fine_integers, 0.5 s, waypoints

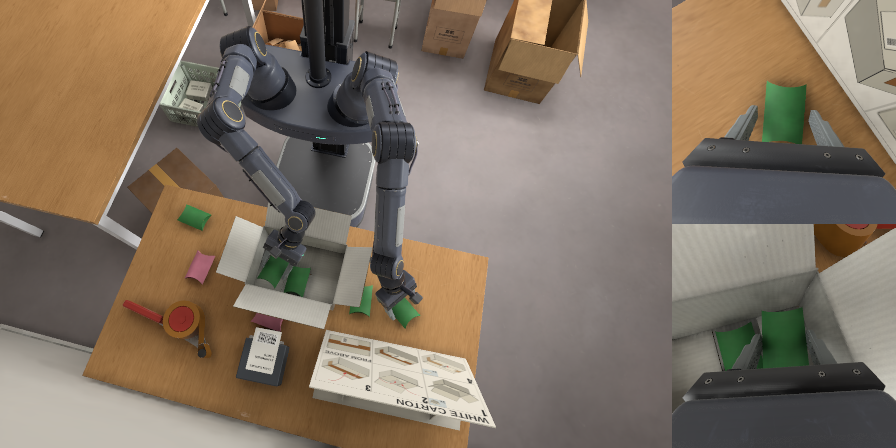R 639 33 67, 54 -29 -79, -25 -95 18, 62. L 655 433 34, 28 37 -89, 79 -61 0, 75. Base. Camera 868 289 1226, -33 -9 -94, -24 97 -1
63946,3287,6684,27435,-2751,8737,6207,65474,43309,3439,-25664,-12591,-6308,7450,0,0,0

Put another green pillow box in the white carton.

64136,2793,3263,27464,-2787,8813,7707,65761,43715,1829,-25650,-12583,-6326,6607,6,16,-1
